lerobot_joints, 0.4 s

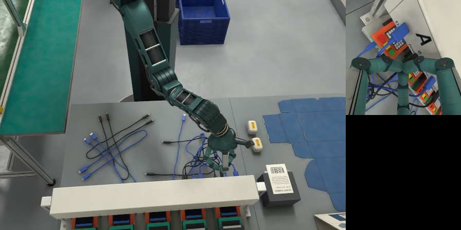R joints -54 40 81 24 -91 84, 445 500 167, 55 27 -79, 73 -62 29, 1, tips 0 -9 138, 6 3 135, -9 5 137. Torso joints 646. Base. Camera 838 427 1086, -50 -15 -85, -35 94 4
{"j1.pos": -53.6, "j2.pos": 40.5, "j3.pos": 80.8, "j4.pos": 23.5, "j5.pos": -91.4, "j6.pos": 84.0, "grip.pos": 1, "thumb_x.pos": 0.0, "thumb_y.pos": -8.7, "thumb_z.pos": 137.5, "index_x.pos": 6.0, "index_y.pos": 3.5, "index_z.pos": 134.7, "middle_x.pos": -9.1, "middle_y.pos": 5.3, "middle_z.pos": 137.2, "t1.pos": 646.0, "forward.pos": 0.0, "left.pos": 0.0, "turn_left.pos": 0.0}

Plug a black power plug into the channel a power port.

{"j1.pos": -53.3, "j2.pos": 41.9, "j3.pos": 79.6, "j4.pos": 23.7, "j5.pos": -91.6, "j6.pos": 83.9, "grip.pos": 0, "thumb_x.pos": 0.0, "thumb_y.pos": 1.3, "thumb_z.pos": 130.5, "index_x.pos": -2.0, "index_y.pos": -0.5, "index_z.pos": 128.7, "middle_x.pos": 1.9, "middle_y.pos": -1.7, "middle_z.pos": 128.2, "t1.pos": 646.0, "forward.pos": 0.1, "left.pos": 0.0, "turn_left.pos": 0.0}
